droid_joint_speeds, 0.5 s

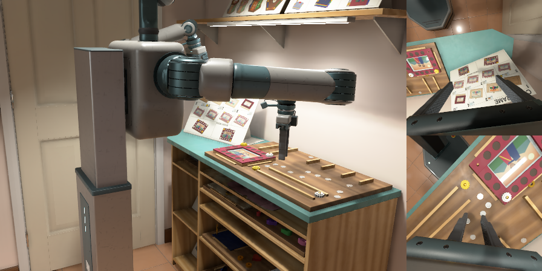R joints 88 29 -98 107 -95 82 -50, 566 -101 77, 1 0 -100, 79 62 0, 40. L joints 108 78 -85 117 93 -95 39, 525 465 314, 30 -1 -95, 1 100 0, 128. Torso joints 754. Base. Camera -429 -1198 524, 48 84 -25, 87 -50 2

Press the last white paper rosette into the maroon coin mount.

[0.02, 0.48, -0.05, 0.27, -0.04, -0.03, -0.90, 0.69, 0.00, 0.00, 0.00, 0.00, 0.00, 0.00, 0.00, 0.00, 0.000, 0.000, 0.000, 0.000]
